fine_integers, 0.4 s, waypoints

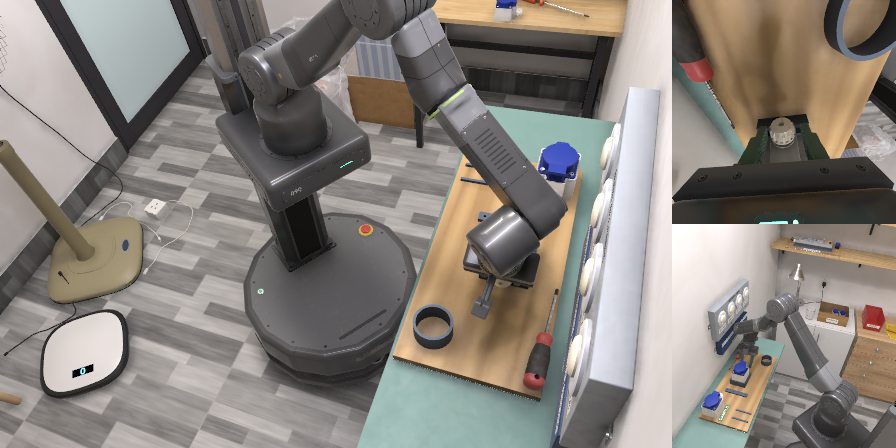R 599 117 876, -24 30 -92, -81 -58 2, 47. Base. Camera 1000 -320 1750, -60 23 -77, 52 84 -15
59913,11692,87557,-26030,13409,5320,4664,0,0,0

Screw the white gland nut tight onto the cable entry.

59592,11956,87768,-27245,13870,2446,4664,-6,4,0
